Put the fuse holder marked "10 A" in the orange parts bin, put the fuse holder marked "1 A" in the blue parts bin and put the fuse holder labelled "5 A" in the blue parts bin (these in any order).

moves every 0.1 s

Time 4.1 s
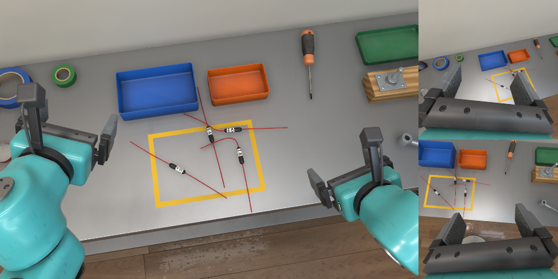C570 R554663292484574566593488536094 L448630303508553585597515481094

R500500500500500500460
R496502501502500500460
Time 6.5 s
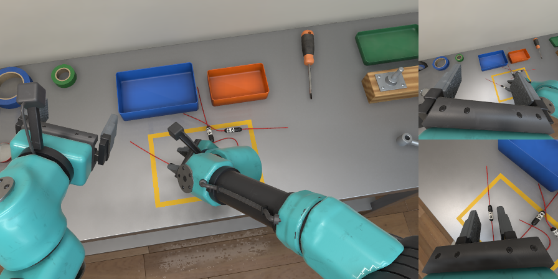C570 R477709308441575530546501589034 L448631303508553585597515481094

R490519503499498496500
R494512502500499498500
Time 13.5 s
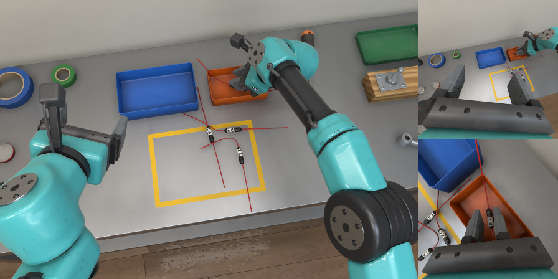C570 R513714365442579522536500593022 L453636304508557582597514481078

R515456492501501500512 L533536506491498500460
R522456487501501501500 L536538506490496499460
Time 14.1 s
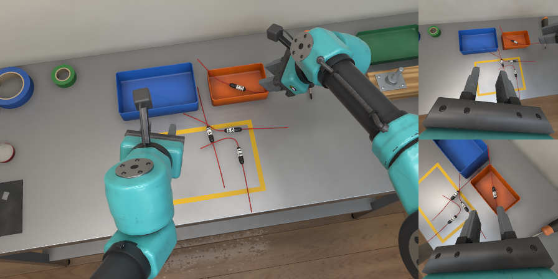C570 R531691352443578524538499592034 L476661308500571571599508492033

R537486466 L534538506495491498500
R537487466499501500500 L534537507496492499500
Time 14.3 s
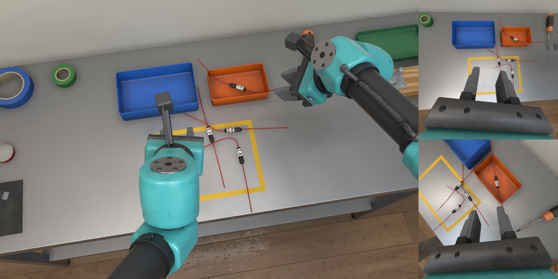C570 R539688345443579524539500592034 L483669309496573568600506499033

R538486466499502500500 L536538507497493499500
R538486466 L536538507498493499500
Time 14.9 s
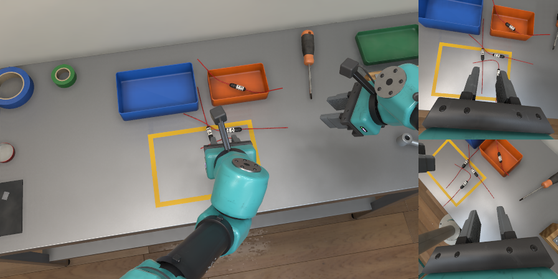C570 R559681327444578527542500591034 L506695314489576564599503514033

R504499497 L527538508499495498500
L521536506499496498500
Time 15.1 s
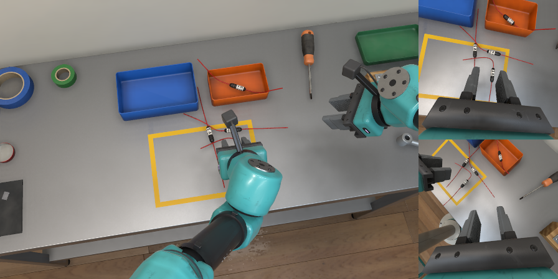C570 R559681327444579526542500591034 L511701316488577563599502517033

R500500500 L514529505499497498500
L509524505499497499500
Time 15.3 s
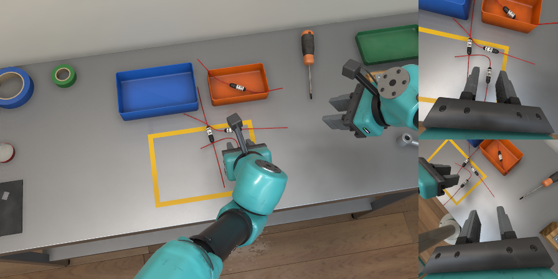C570 R559681327444579526542500591034 L514708317487577562598501519033

L505516504500498499500
R500500500500501500500 L502509502
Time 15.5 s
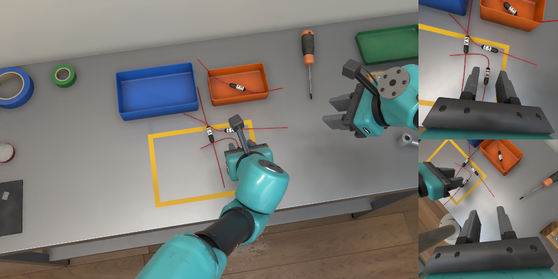C570 R560681327444579526542500591034 L515712318487578562598500521033

L500503500
hold
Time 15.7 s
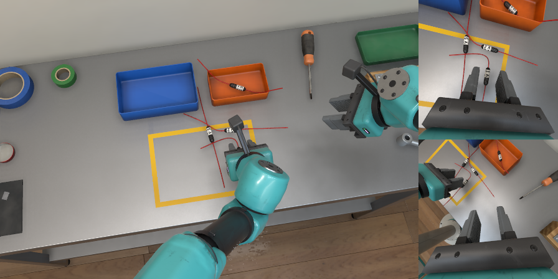C570 R560681327444579527543500590034 L515712318487577562598500521033

hold
L500506505499500500496
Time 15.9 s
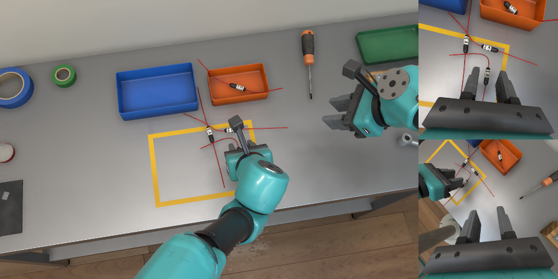C570 R560681327444579527543500590034 L515712318487577562598500521033

L500512509
L500516508500500500500
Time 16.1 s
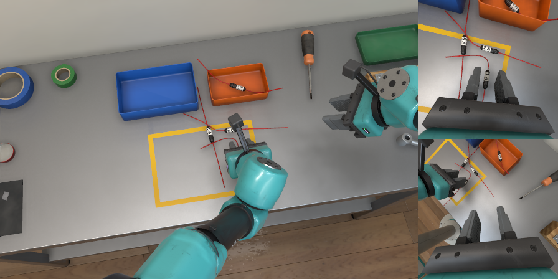C570 R560681327444579527543500590034 L515715320487578561598500521029

L500516504
L500516501
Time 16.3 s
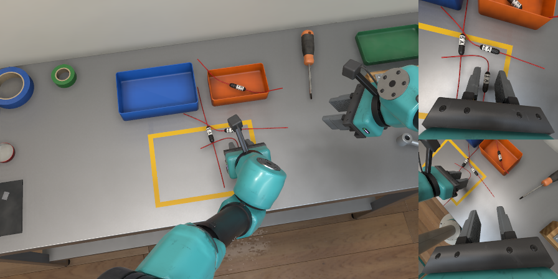C570 R560681327444579527543500590034 L515720321487578561598500521029

L500513501
L500510500
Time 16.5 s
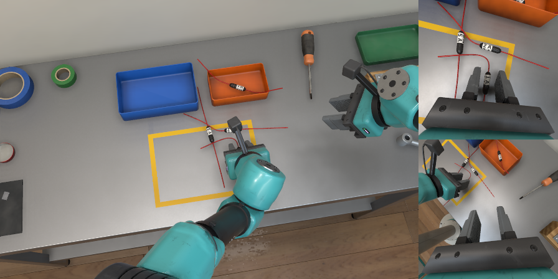C570 R560681327444579527543500590034 L515722321487578562598500521029

L500508500
hold
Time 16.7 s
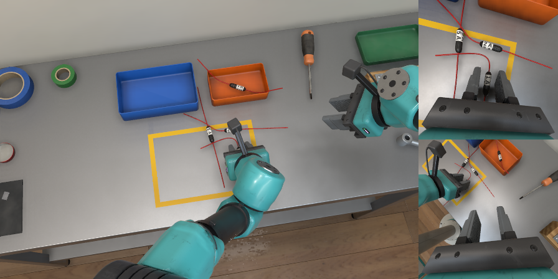C570 R560681327444579527543500590034 L515723321487578562598500521029

hold
L500501500500500500490
hold
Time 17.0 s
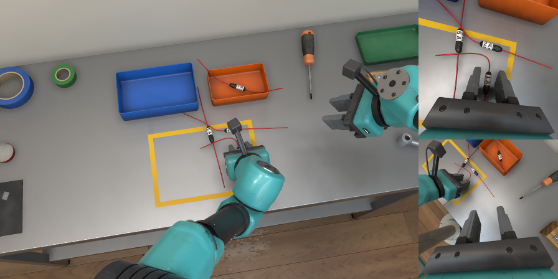C570 R560681327444579527543500590034 L515723321487578562598500521029

hold
hold
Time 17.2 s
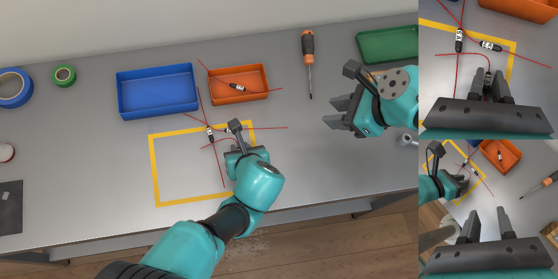C570 R560681327444579527543500590034 L515723321487578562598500521019

L499501501500500500480
hold
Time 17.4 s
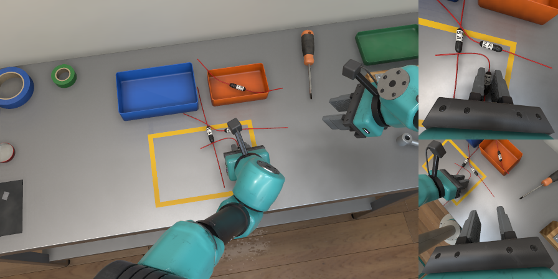C570 R560681327444579527543500590034 L515723321487578562598500521012

hold
hold
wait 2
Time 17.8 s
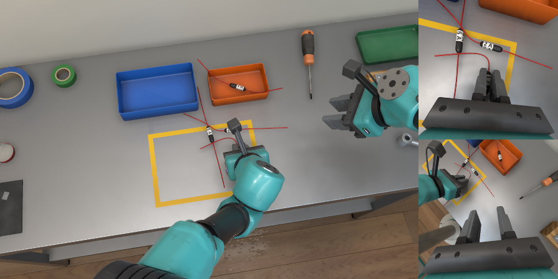C570 R560681327444579527543500590034 L515723321487578561598500521010

L500491500
L500480500
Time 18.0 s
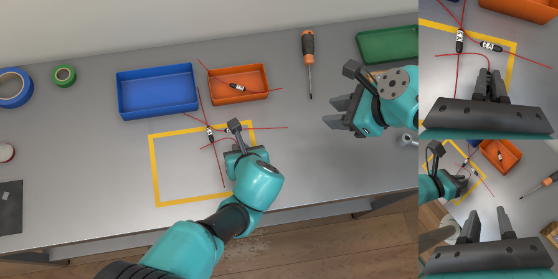C570 R560681327444579527543500590034 L515722321487578561598500521010

L500467500501499500500
L499459501501497500500
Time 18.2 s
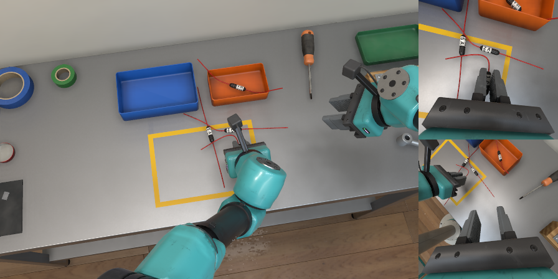C570 R560681327444579527543500590034 L515718321487578562598500521010

L497452503502493501500
L491451508503490501500
